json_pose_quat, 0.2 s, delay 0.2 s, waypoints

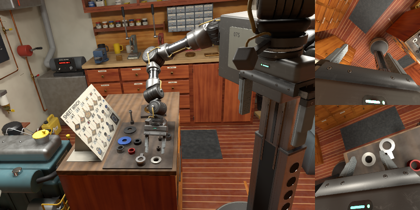R 479 -187 67, 35 48 -80, 81 -59 0, 69. L 467 429 542, 0 0 -100, 0 -100 0, 110. Base. Camera 772 694 771, -31 -84 -44, -92 39 -9
{"right": {"position": [0.479, -0.187, 0.067], "rotation": [0.143, -0.846, -0.431, -0.280], "gripper": 0.069}, "left": {"position": [0.467, 0.429, 0.542], "rotation": [0.000, -1.000, 0.000, 0.000], "gripper": 0.110}, "base": [0.000, 0.000, 0.000]}

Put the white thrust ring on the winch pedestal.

{"right": {"position": [0.479, -0.182, 0.050], "rotation": [0.142, -0.846, -0.431, -0.281]}, "left": {"position": [0.467, 0.428, 0.543]}, "base": [0.000, 0.000, -0.001]}
